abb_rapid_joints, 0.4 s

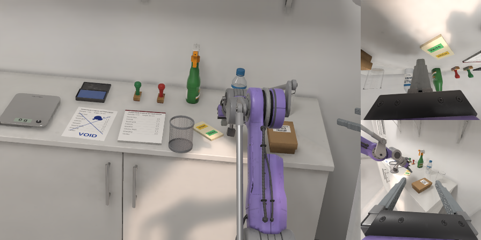R joints 12 0 122 85 58 83, 487 -82 233, 67 72 -18, 73 -68 6, 80. L joints 7 37 112 -1 39 3, 712 278 45, 66 11 -74, -16 99 0, 0. Torso joints 268. Camera -1095 336 1088, 86 4 -50, 8 -100 5
T_ROB_R: MoveAbsJ [11.8,0.5,122.2,84.5,57.8,83.1], vmax, fine, tool0;
T_ROB_R: g_MoveTo 80.0;
T_ROB_L: MoveAbsJ [7.2,37.2,112.0,-1.1,39.3,3.2], vmax, fine, tool0;
T_ROB_L: g_MoveTo 0.0;
Set_torso [267.8];

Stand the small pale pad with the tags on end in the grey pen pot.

T_ROB_R: MoveAbsJ [11.9,0.5,122.2,84.6,57.9,83.0], vmax, fine, tool0;
T_ROB_L: MoveAbsJ [6.3,36.0,112.3,-5.8,39.6,10.0], vmax, fine, tool0;
T_ROB_L: g_MoveTo 40.0;
